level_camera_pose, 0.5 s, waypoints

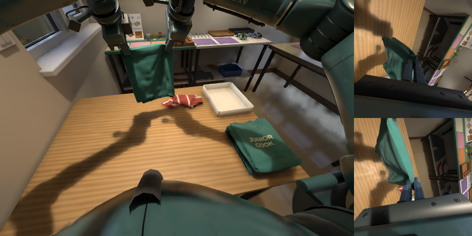R -32 153 511, -30 80 52, -11 -57 81, 8. L -176 152 476, -5 81 58, -18 -58 80, 6. Base. Head -10 46. Camera 1312, 0 72 69, 100 0 0
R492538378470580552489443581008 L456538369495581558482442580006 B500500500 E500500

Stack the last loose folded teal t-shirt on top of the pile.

R492538378469580552489443581006 L456538369495581558482442580005 B480445501
